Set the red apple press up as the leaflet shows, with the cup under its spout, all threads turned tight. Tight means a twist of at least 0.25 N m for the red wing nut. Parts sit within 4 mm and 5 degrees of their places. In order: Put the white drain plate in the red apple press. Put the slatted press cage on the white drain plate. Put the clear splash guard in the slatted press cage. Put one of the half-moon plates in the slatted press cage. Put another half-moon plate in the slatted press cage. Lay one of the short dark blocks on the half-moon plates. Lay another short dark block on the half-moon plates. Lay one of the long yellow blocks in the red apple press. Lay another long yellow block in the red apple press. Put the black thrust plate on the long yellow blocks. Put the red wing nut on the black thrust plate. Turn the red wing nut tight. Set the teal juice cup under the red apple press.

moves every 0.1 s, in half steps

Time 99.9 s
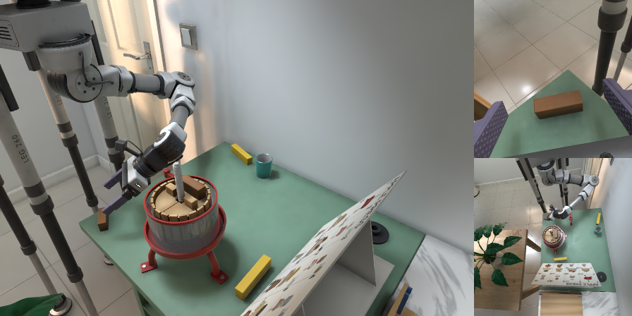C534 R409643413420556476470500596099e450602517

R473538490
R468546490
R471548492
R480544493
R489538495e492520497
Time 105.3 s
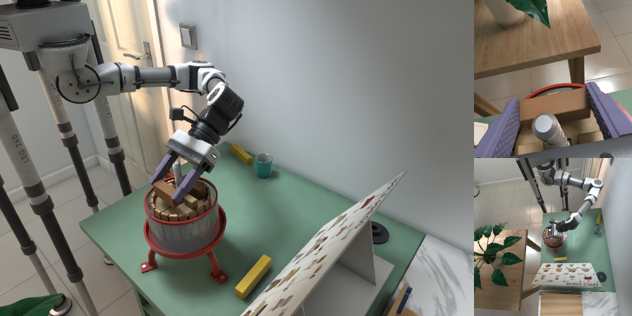C534 R463608376444556439426499567067e471586497

R501522498
R500520500
R500518500
R500514500
R500510500
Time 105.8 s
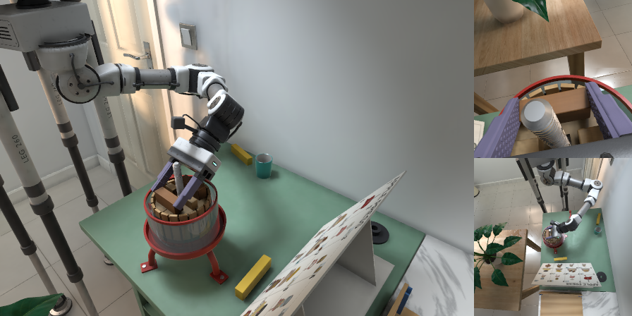C534 R463612376444556439426499567067e471589497

R500506500
hold
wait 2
R500500500500500500510
hold
hold
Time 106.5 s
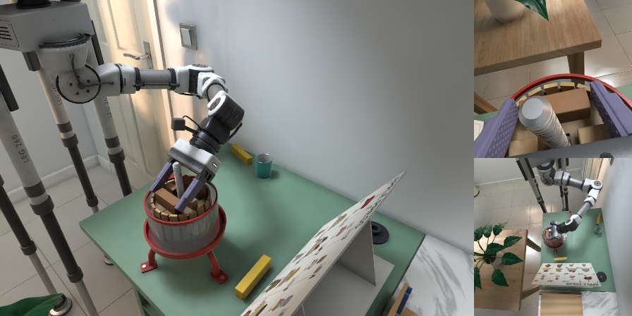C534 R463613376444556439426499567077e471589497

hold
R500496500
R500490500
R503476502
R507460507
R514446515
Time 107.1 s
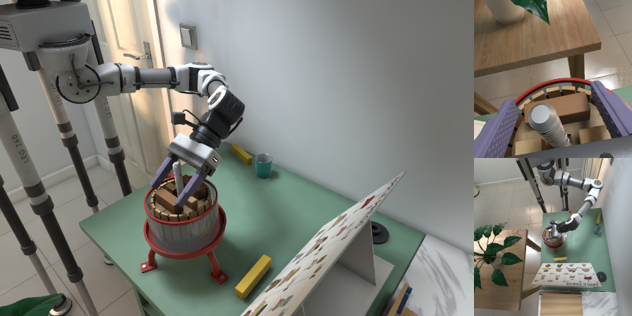C534 R463608376444556439426500567077e471587497

R518440523
R521446522
R518460520
R511476513
R505490506e498490506
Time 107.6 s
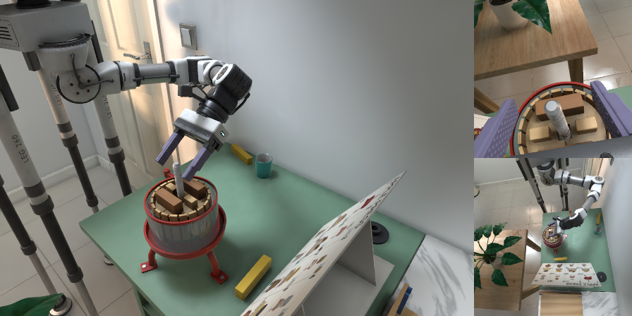C534 R468597381444556439426500567077e471582499

hold
hold
hold
R505508511501494498500
R510516527505488496500
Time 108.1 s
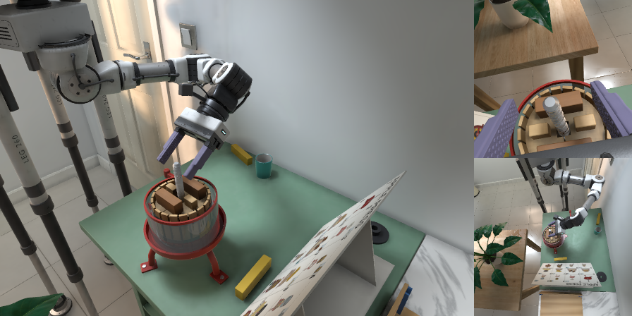C534 R468598383446557438424500565077e470581501

R520526554510480493500
R528536574514474490503
R535546592518466488500
R537550603521462488504
R540552609523460489500e414466579
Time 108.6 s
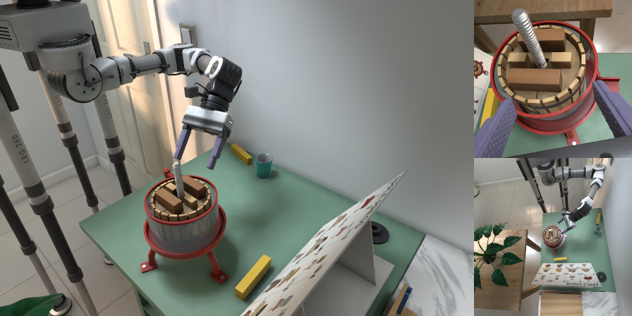C534 R476608404469570435410499543081e456577519

R540552609523460489500e414462572
R540552609523462492500e418460560
R539554611525462493503e425468547
R539548611525460496500e428460539
R536552612527460497500
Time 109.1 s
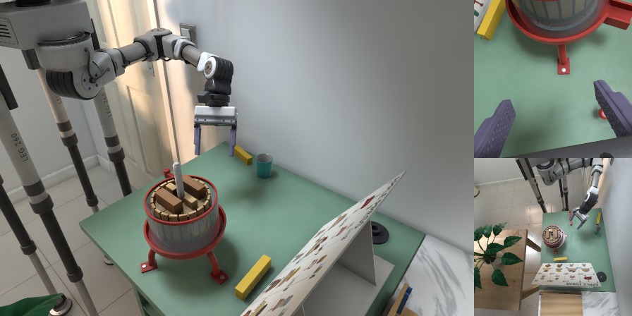C534 R486621432495583445400499509084e435568534

R536554614526460499500
R537550613524460500504
R535550613525460503500
R535550613527462504500
R534550615525462506500
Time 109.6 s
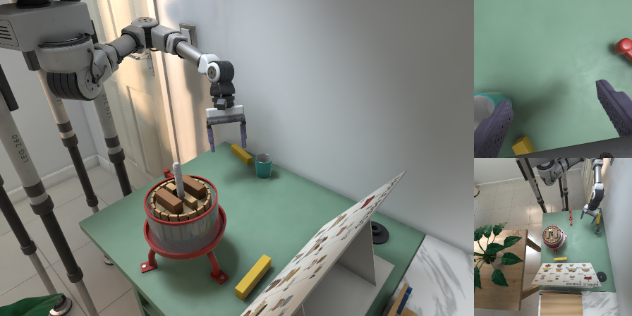C534 R494634461508593465403499475088e423560538

R532550614524460507500
R528546606521462508500
R525540592519468508503
R519528570515476506500
R512518545511484505500
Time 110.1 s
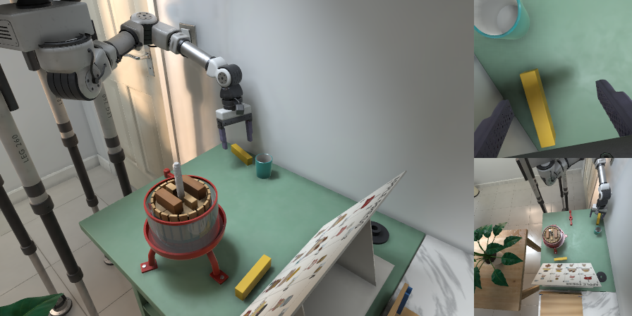C534 R500644484509598483414499449088e422557538

R505510521
hold
hold
hold
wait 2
R501506498500500500484
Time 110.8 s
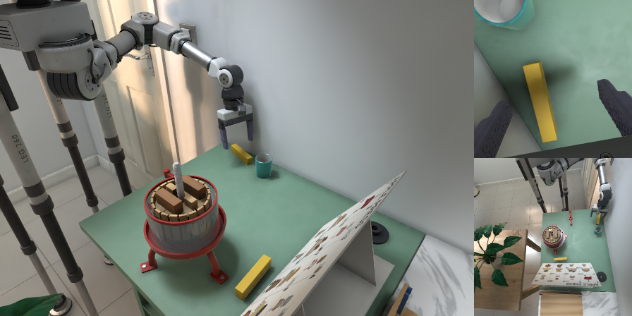C534 R501645485508598485415499447091e423556537

R501516498
R502530497
R505542496501500498500
R506548495
R505548493
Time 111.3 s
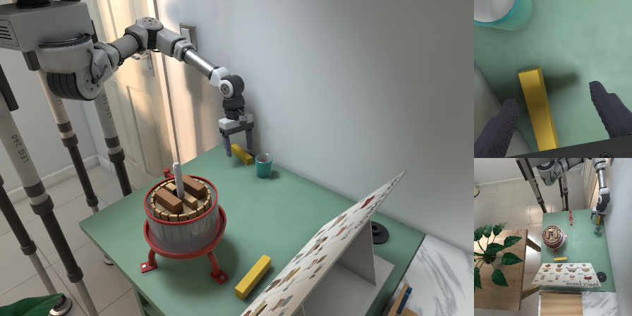C534 R501653484509599485415499447075e426561537

R502542497
R501534498
R500522500
R500514500
R502506501
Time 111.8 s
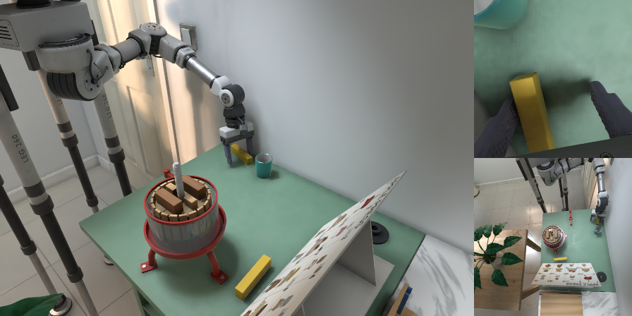C534 R502661484509599485415499447075e428565537

hold
R500500500
R500500500500500500460
R500500500500500500460
R500500500500500500460
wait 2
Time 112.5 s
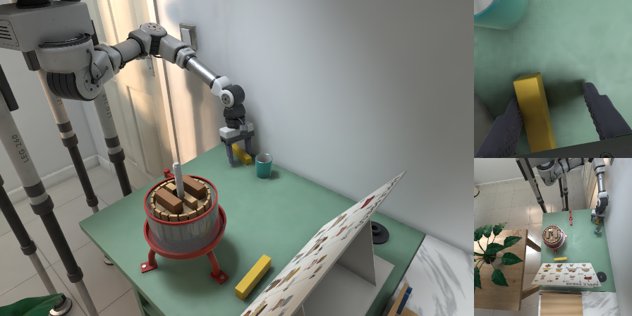C534 R502661484509599485415500447062e428565536

R500500500500500500460
R500500500500500500463
hold
hold
hold
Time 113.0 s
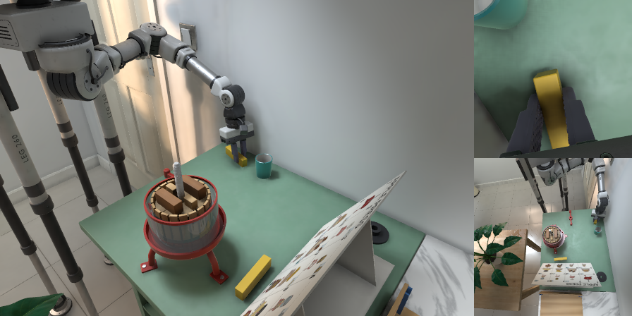C534 R502661484509599485415500447021e428565536

hold
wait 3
R500494500
R500486497500502500500
R495474489500506500500
R489462475500510500500
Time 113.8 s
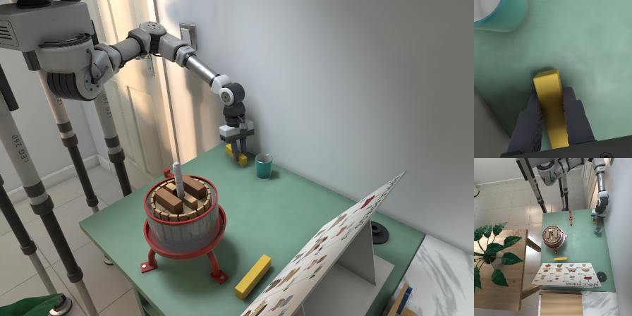C534 R502659483509598485414500448021e427564536

R479448453500520500500
R472438433500528500500
R464434416500536500500
R460434408500540500500e519470487
R458432404499542502500
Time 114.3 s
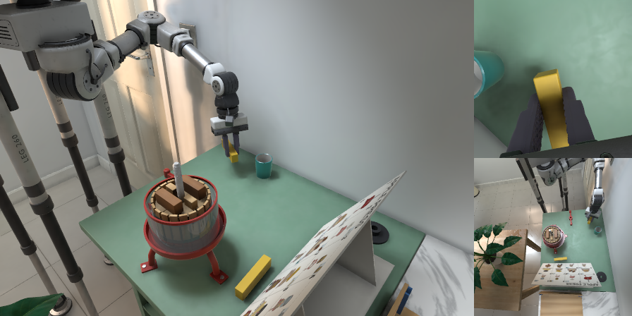C534 R495645468506598484405500468021e430555534

R457432403499542502500
R457432403500542503500
R458432401500542500500
R459432402500542500500
R458432404500542500500
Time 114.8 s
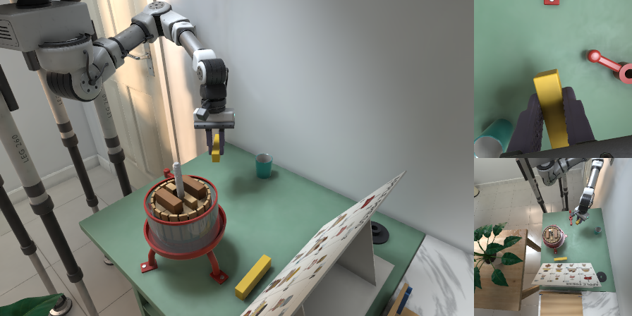C534 R484626441499599483400500509021e440547527

R458432404499542502500
R458434404499542502500
R458434404499542502500
R458432404500540500500e566498434
R458432404500540500500e571510428
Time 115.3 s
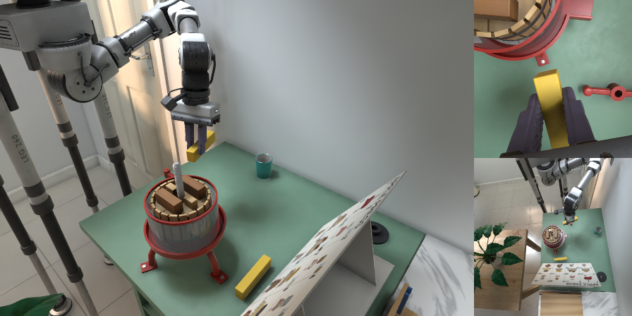C534 R475610419492598484409500541021e455542512

R460436405500540500500e568502418
R459454402499534502500
R459474402499526502500
R460500408500516500500
R466516417500510500500
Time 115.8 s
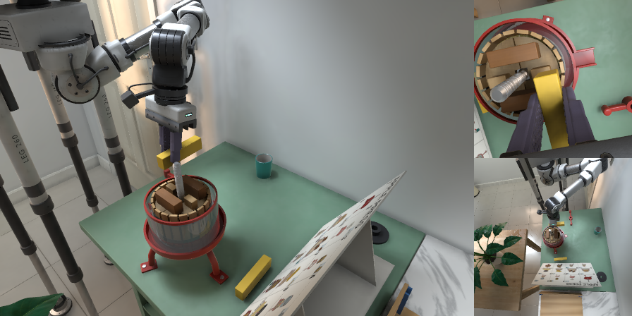C534 R465598395488598487424499565021e470540490

R474522437e534516436
R483518458e529534457
R491510481e517528480
R497502493e506512495
Re500500500
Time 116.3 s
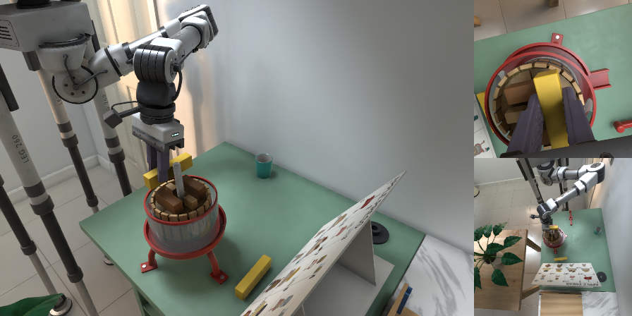C534 R460602383487598488426499567021e476544479

hold
hold
R503502500
R504504498
R505508496
R508510496
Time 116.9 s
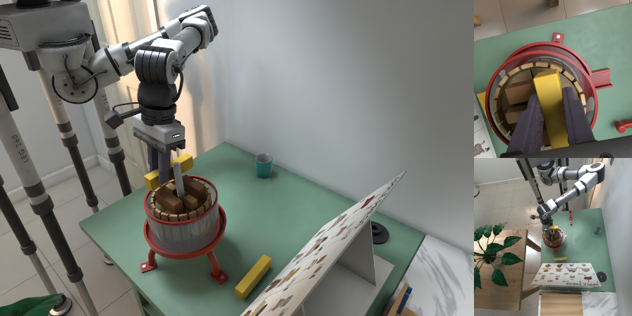C534 R460603383487598488426499567021e476545479

R505514496
R504518498
R501518498
R501514498
R500510500
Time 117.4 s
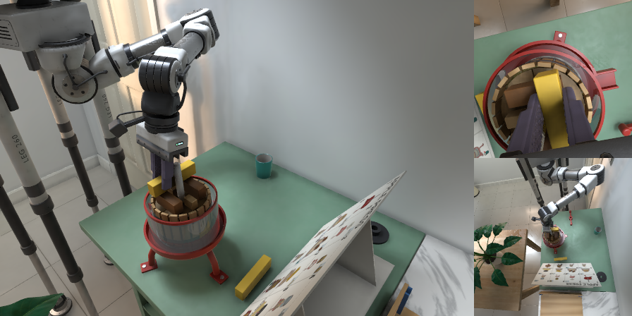C534 R461607382487598488426499567021e477547478

hold
R500502500
hold
hold
R500500500500500500510
R500500500500500500508
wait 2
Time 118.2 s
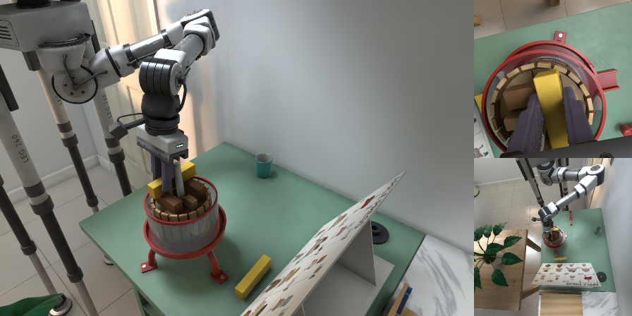C534 R461608382487598488426499567026e477547478

hold
hold
R500498500
R500492500
R502478501
R500462503
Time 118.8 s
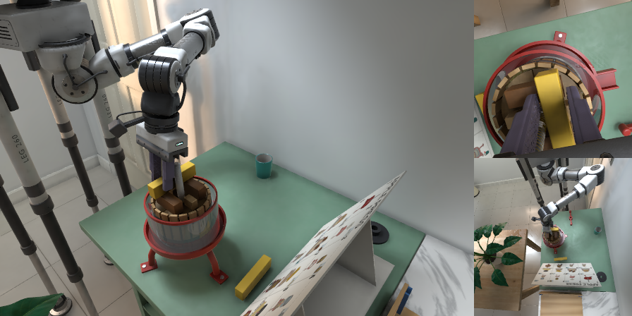C534 R461606382487598488426499567029e477546478

R502448504
R504440505
R504444505
R504458505
R503476502
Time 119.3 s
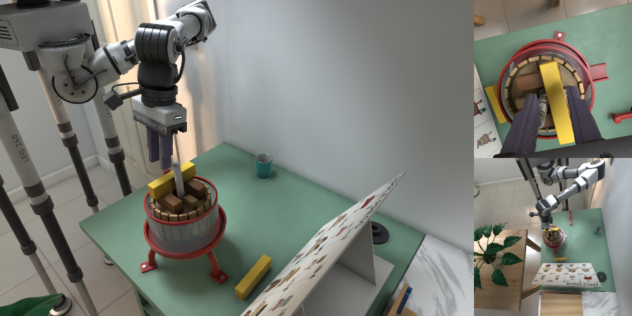C534 R462594383488598488426499567029e475541480

R502490501
hold
hold
R510496493497500500500
R524490483495500504504
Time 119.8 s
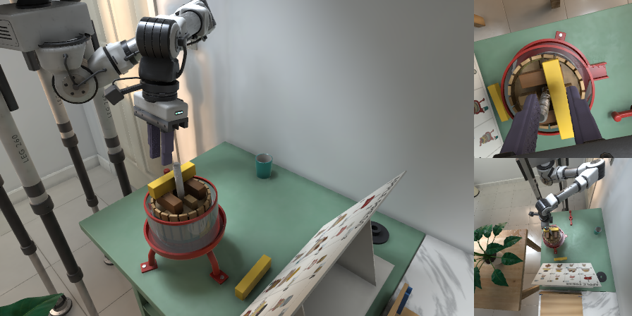C534 R464591382487598486426500567029e475541480

R546482469491498509500
R563476459486498512507
R574482455484498516500
R577496457481498516503
R575528470481496516500
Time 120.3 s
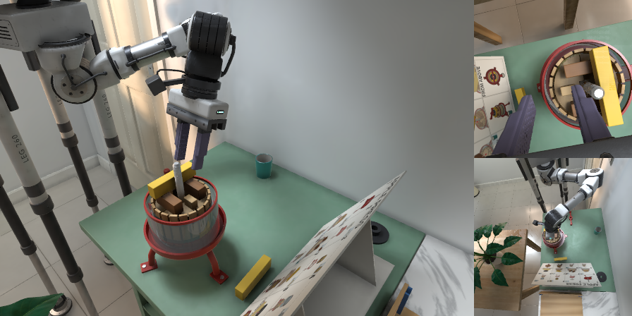C534 R480588373476593474425499566039e478548475

R569554486481496516504
R562576495481496516500
R560588501480496515503
R559594503480496515500
R560594506480496515504
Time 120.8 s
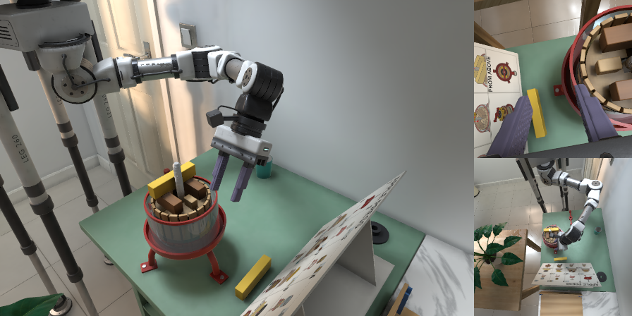C534 R496609372464583458423499564050e481569478

R558594505481498516500
R560594506481496516503
R558592505481496513500
R558592505481496513500
R554586504482498514500
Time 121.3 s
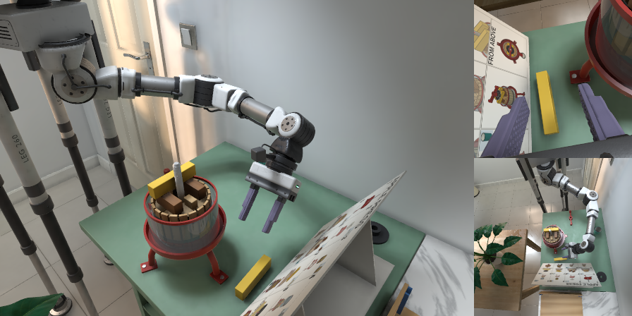C534 R510633373455569444422499562053e479591476

R549576503483498513503
R538556502489498509500
R523536502492498504500
R512516501
hold
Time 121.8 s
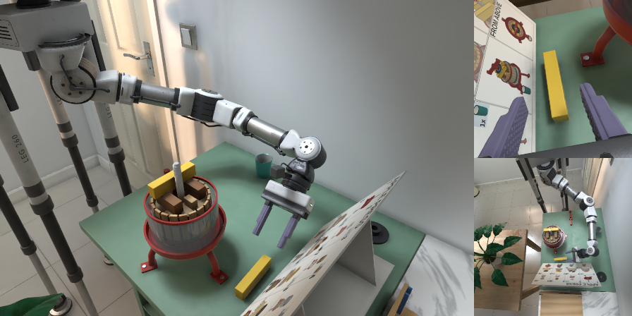C534 R517644374452562438421500561056e478600469

hold
hold
hold
R498506496500500500486
R494514491
R486530482
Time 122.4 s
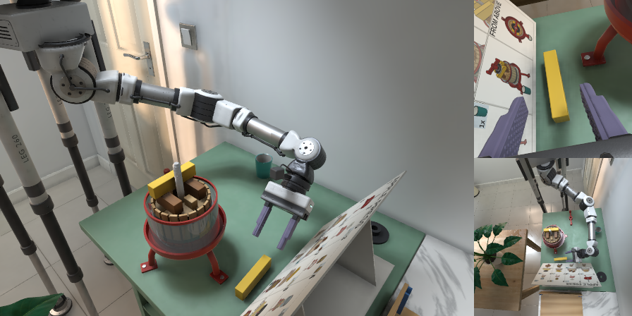C534 R517644374452562438421500561056e478600469

R482540477500500503500
R480548473
R483550476
R487546483
R493538493
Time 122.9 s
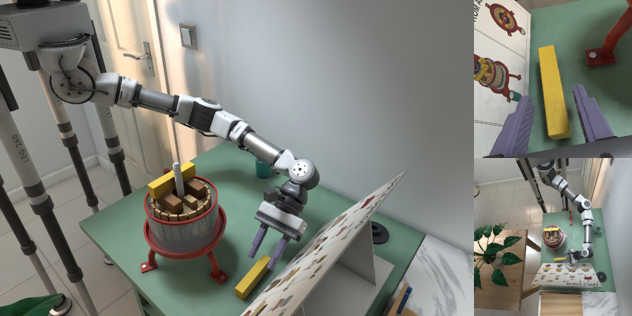C534 R512656368451561438421498561042e477606465

R498526496
R500518497
hold
R500502500
hold
R500500500500500500469
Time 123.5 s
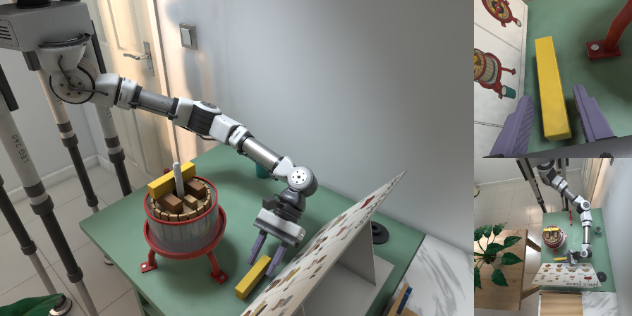C534 R512660367451562438421499561042e476608464

hold
hold
hold
hold
hold
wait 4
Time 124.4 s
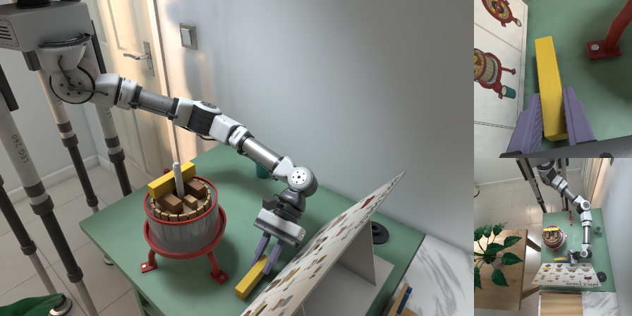C534 R512660367451561438421499561021e476608464

R500494500
R499486502
R499470502
R496452502
R490428503500502500500
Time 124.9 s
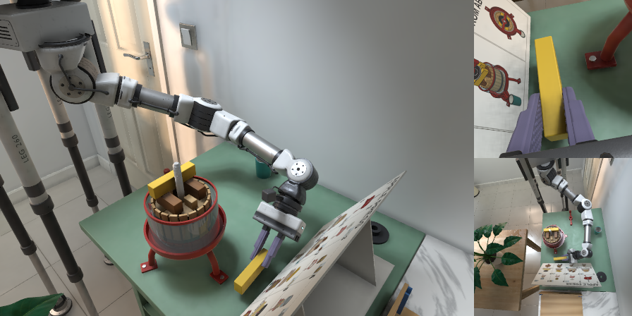C534 R511653367451562438421499561021e477606466

R485410507500504500500
R484394508500504500500
R480388510500504500500e511448530
R477388511500504500500e509448529
R472392512499506502500e507452525
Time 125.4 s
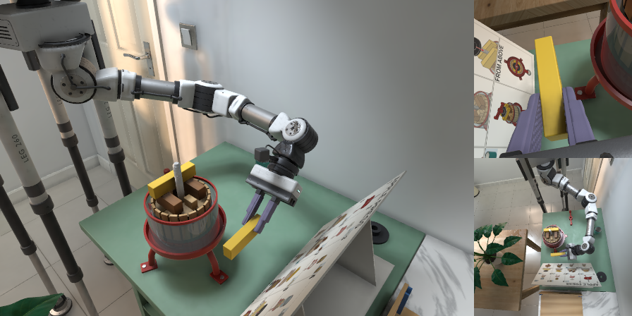C534 R507626370450562440423499564021e479594473

R457404519
R443414525499504502500
R426430535500504500500
R413444539500506500500
R412454540
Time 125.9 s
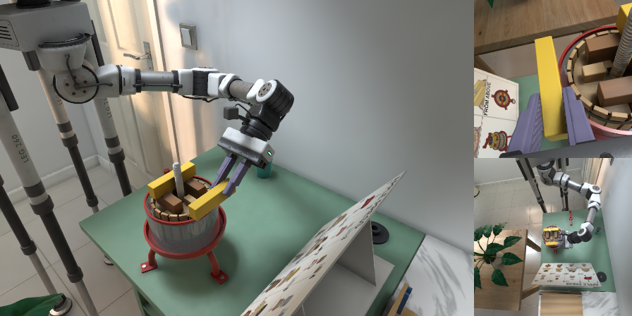C534 R490607377448562442425499566021e477587486

R420460536499504502500
R440470529499504502500
R460482518
R481492509
hold
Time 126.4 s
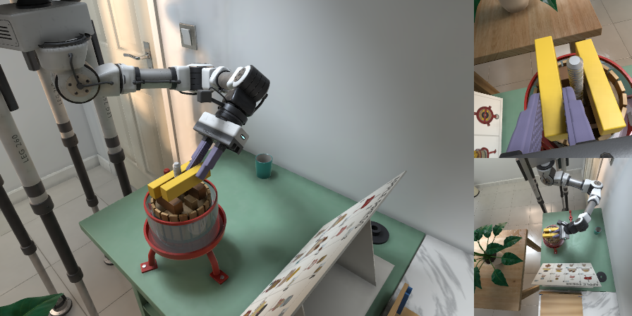C534 R478601382446561442426499568021e473587495

hold
hold
R500502500
R496504502
R495508504
R495512504
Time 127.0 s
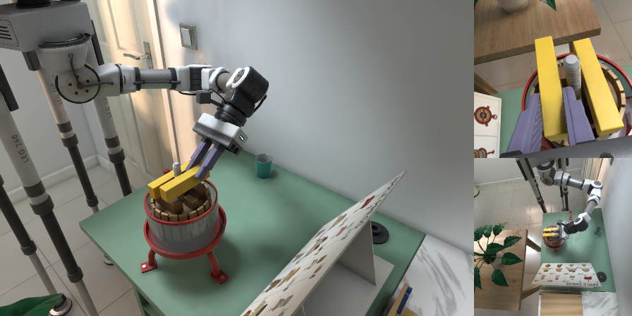C534 R478602383446561442426499568021e472588495

R498514503
R499516502
R500516500
R500514500
R500510500
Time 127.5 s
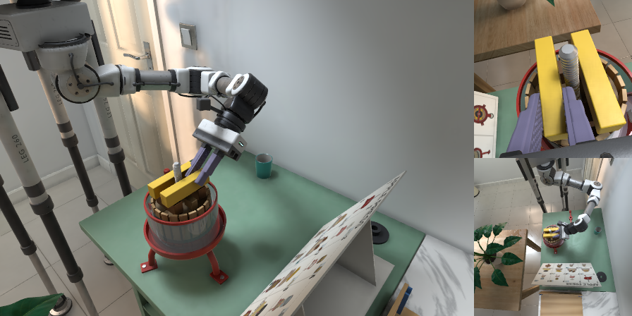C534 R477606383446561442426499568021e471590496

R500506500
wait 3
R500500500500500500510
R500500500500500500508
hold
hold
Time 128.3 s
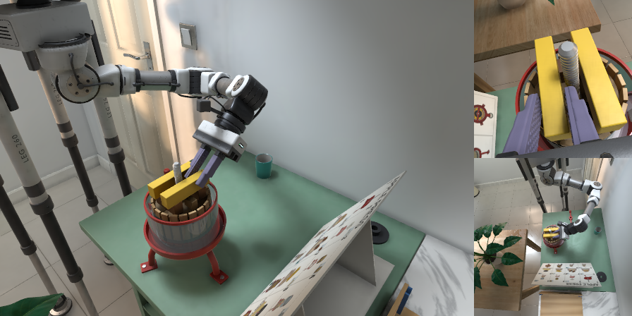C534 R477607383446561442426499568029e471590496

hold
hold
R500496500
R500490500
R502476504
R507460507e504470505
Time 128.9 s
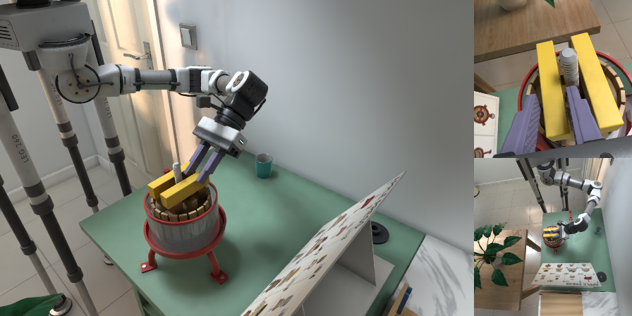C534 R478604383446561442426499568029e472589496

R512446514e505466503
R519440521e503466507
R519446521
R519460518
R511478513
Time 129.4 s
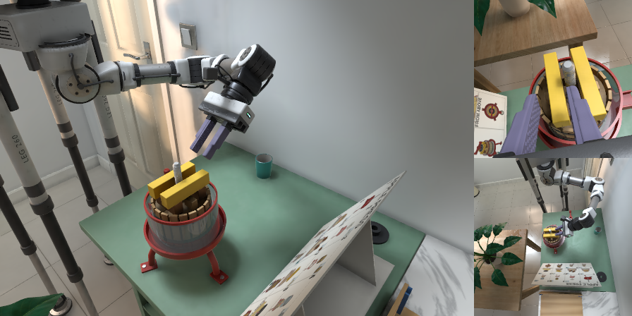C534 R482591388446561442426499568029e472581497

R504490505
hold
hold
hold
R514508505500492500500
R532516510500482500505
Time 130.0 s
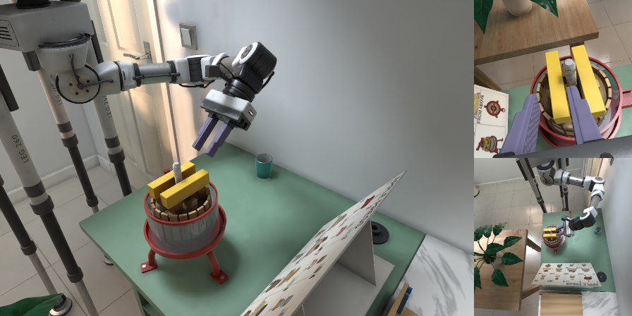C534 R483591388447561441425499567029e472581497

R558528519499468502500
R580540525497454500509
R602550533497444500500
R613556539497438500514
R619556540497434500500
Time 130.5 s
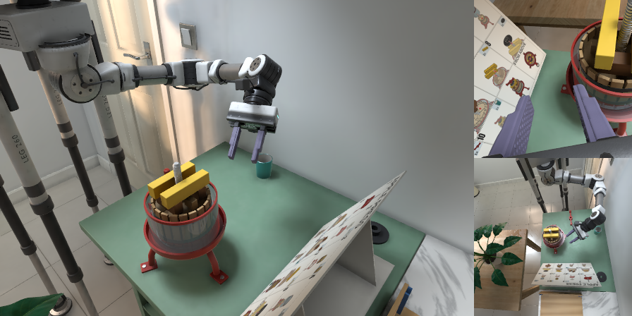C534 R507603396478560423404499526043e464587507

R617558542497434500504
R619558543497434500500
R620558546498434499505
R620558549498434499500
R618556548497434498505
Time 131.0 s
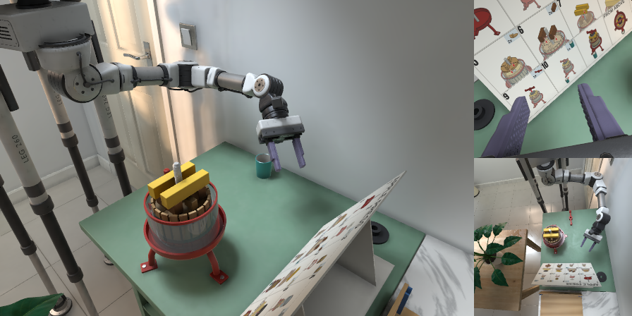C534 R537618408524558422405499470057e458590514

R620556549497434498500
R617556546497436498504
R613556534500444497500
R608556513500454497505
R603556483500470497500
